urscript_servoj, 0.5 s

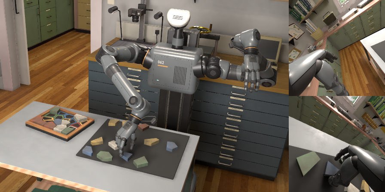R joints 97 43 -103 84 -114 67 -82, 628 -79 51, 2 -1 -100, 89 -45 2, 35, tips 17 11 124, 27 81 125, 6 44 75, -13 40 67. L joints -14 84 64 134 91 -108 48, 370 401 384, 0 0 -100, -96 -29 0, 96, tips 17 13 122, 29 -106 123, 6 -107 125, -18 -107 121. Torso joints 605. Base. Camera 1947 373 990, -87 -25 -42, -30 95 6
servoj([1.6936, 0.7444, -1.7891, 1.4663, -1.9973, 1.1626, -1.4256]) # right
rq_move(162) # right
set_thumb([0.017, 0.011, 0.124]) # right
set_index([0.027, 0.081, 0.125]) # right
set_middle([0.006, 0.044, 0.075]) # right
set_ring([-0.013, 0.040, 0.067]) # right
servoj([-0.2394, 1.4618, 1.1177, 2.3352, 1.5929, -1.8820, 0.8455]) # left
rq_move(0) # left
set_thumb([0.017, 0.013, 0.122]) # left
set_index([0.029, -0.106, 0.123]) # left
set_middle([0.006, -0.107, 0.125]) # left
set_ring([-0.018, -0.107, 0.121]) # left
set_torso([0.605])
set_base([0.000, 0.000, 0.0000])

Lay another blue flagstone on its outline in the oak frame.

servoj([1.6643, 0.7255, -1.8029, 1.4515, -2.0251, 1.1415, -1.4025]) # right
rq_move(185) # right
set_thumb([0.017, 0.016, 0.124]) # right
set_index([0.026, 0.075, 0.125]) # right
set_middle([0.006, 0.044, 0.074]) # right
set_ring([-0.013, 0.040, 0.066]) # right
set_base([0.000, 0.000, -0.0002])
